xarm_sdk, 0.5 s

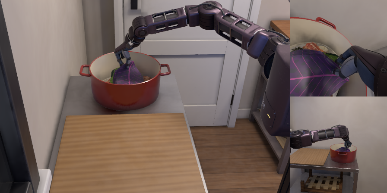R 592 -425 110, -10 5 -99, 88 -46 -11, 3, tips 13 21 104, 20 37 104, 5 36 105, -9 36 47, -18 35 43. Base. Camera 446 801 763, 3 -84 -55, -100 -5 2
arm.set_servo_cartesian([592.0, -424.8, 110.0, -173.9, 0.2, 62.1])
arm.set_gripper_position(32)
arm.move_thumb(12.8, 21.2, 104.3)
arm.move_index(19.8, 37.3, 103.8)
arm.move_middle(5.3, 36.4, 104.9)
arm.move_ring(-8.5, 36.2, 46.7)
arm.move_little(-18.4, 34.9, 42.6)
base.move(0.0, 0.0, 0.0)

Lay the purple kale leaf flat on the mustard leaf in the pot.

arm.set_servo_cartesian([601.7, -430.2, 96.4, -174.1, 0.2, 62.1])
arm.set_gripper_position(270)
arm.move_thumb(12.5, 18.2, 104.2)
arm.move_index(20.1, 59.5, 105.8)
arm.move_middle(5.3, 59.4, 105.3)
arm.move_ring(-8.5, 34.3, 53.9)
arm.move_little(-17.4, 32.7, 48.3)
